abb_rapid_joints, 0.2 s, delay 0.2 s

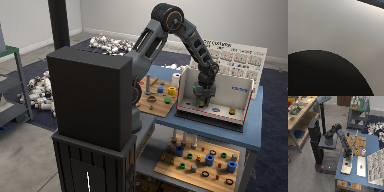R joints 42 28 112 1 40 -64, 377 -279 84, 0 1 -100, 38 -92 0, 33. Torso joints 483. Base. Camera -730 -365 701, 83 29 -48, 35 -94 3
MoveAbsJ [41.6,28.0,112.1,0.6,40.0,-64.5], vmax, fine, tool0;
g_MoveTo 33.0;
Set_torso [482.8];
Set_base [0.0,0.0,0.0];

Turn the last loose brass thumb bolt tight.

MoveAbsJ [41.6,29.3,109.8,0.3,41.3,-117.2], vmax, fine, tool0;
g_MoveTo 24.0;
